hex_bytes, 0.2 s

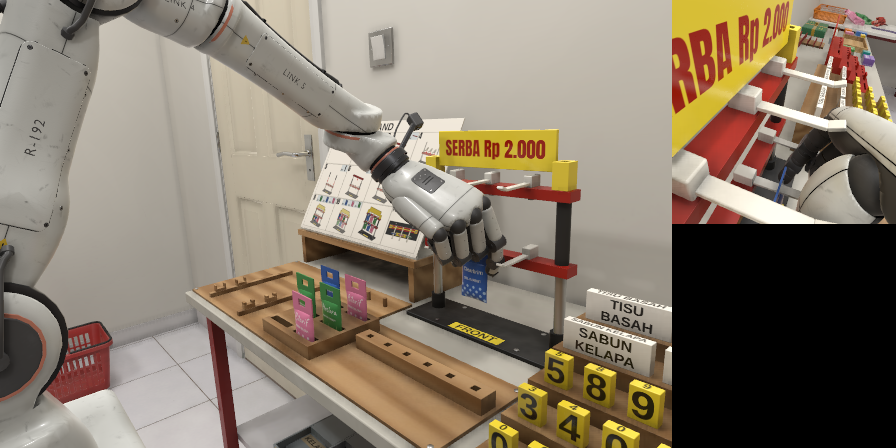R 205 247 746, 34 90 27, 60 2 -80, 27, tips 21 33 176, 22 100 178, 9 63 89, -15 60 80, -31 59 72. Base. Camera 376, -1 22 97, 100 7 0

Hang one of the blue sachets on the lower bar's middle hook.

800800800800800800E98800800800800800800800800800800800800800800800800800800
